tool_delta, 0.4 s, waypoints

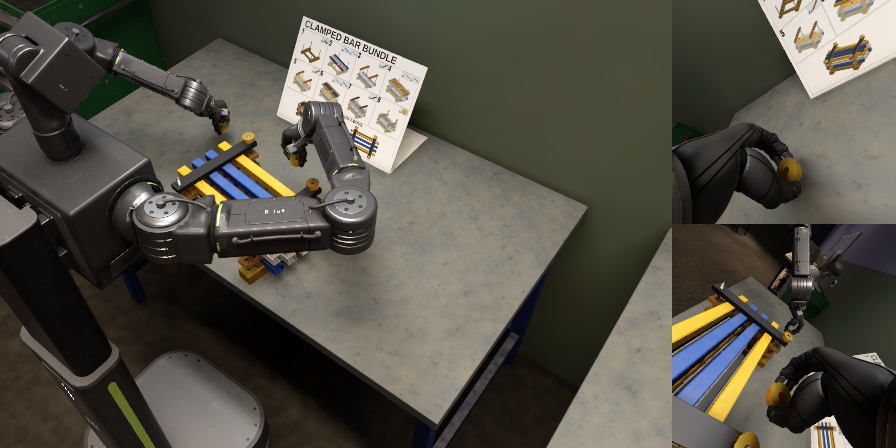R -116 978 1063, 0 100 0, -61 0 79, 24, tips 13 22 104, 20 58 105, 4 58 104, -8 35 47, -18 35 43. L -349 1116 1349, 0 100 -1, -21 0 -98, 24, tips 13 -22 104, 20 -58 105, 5 -59 105, -9 -36 47, -18 -35 43. Base. Camera 1190, -2 75 66, 100 2 0

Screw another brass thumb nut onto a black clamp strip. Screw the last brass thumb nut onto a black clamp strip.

R499499501500500500485t501517495i499492498m500491497r500499501l501499501 L501500500500500500485t501484495i499510497m500509497r500500500l500501501 B395487499
